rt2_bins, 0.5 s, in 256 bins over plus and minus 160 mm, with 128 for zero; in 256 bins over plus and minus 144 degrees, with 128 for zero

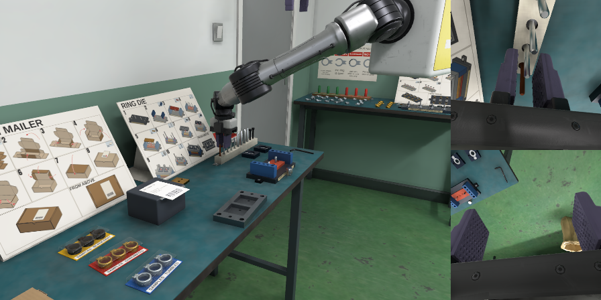R 598 -170 1393, 0 0 -100, 0 -100 0, 94. L 555 315 870, 0 0 -100, -96 -28 0, 20. Base. Camera -418 1217 1271, 69 -65 -31, -68 -73 0

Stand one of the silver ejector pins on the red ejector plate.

0 128 128 128 128 128 128 0 128 128 127 128 128 128 255 128 128 128
